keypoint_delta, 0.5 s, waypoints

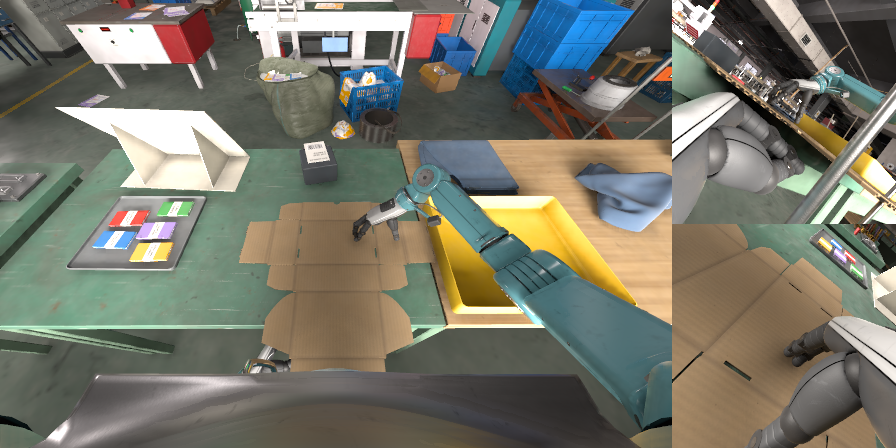R 119 560 354, 0 99 -12, -100 0 2, 96, tips 15 -12 123, 21 106 124, 5 105 126. L -69 611 60, 100 0 1, 1 26 -97, 0, tips 14 -50 121, 21 -45 123, 8 -52 125. Base. Head 0 54. Camera 1379, 0 81 58, 100 0 0

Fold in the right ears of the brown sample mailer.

R496511501510494495510505496t500500500i500500500m495507500 L513454503500504499500504499t506472483i497520489m497513493 B500500500 E499500
